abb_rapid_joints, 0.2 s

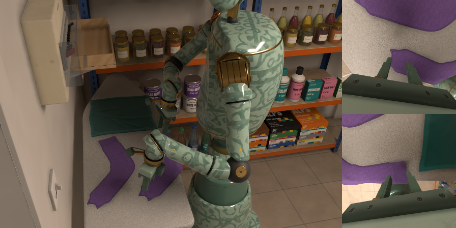R joints 47 6 -83 109 77 -122 107, 298 61 934, 18 11 -98, 46 -89 -1, 40. L joints -8 32 13 122 85 -128 33, 325 383 932, 16 -6 -98, -37 -93 0, 40. Torso joints 430. Base. Camera 203 1281 1893, 4 -81 -58, -100 -5 1
T_ROB_R: MoveAbsJ [47.4,6.3,-83.2,109.3,76.8,-121.7,107.1], vmax, fine, tool0;
T_ROB_R: g_MoveTo 40.0;
T_ROB_L: MoveAbsJ [-8.4,32.1,13.4,122.5,84.9,-128.3,32.6], vmax, fine, tool0;
T_ROB_L: g_MoveTo 39.9;
Set_torso [430.2];
Set_base [0.0,0.0,0.0];

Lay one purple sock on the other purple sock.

T_ROB_R: MoveAbsJ [46.6,6.5,-83.5,108.3,74.9,-120.0,105.5], vmax, fine, tool0;
T_ROB_L: MoveAbsJ [-8.6,31.0,13.4,121.5,82.8,-126.9,30.4], vmax, fine, tool0;
Set_base [0.1,-0.1,0.0];
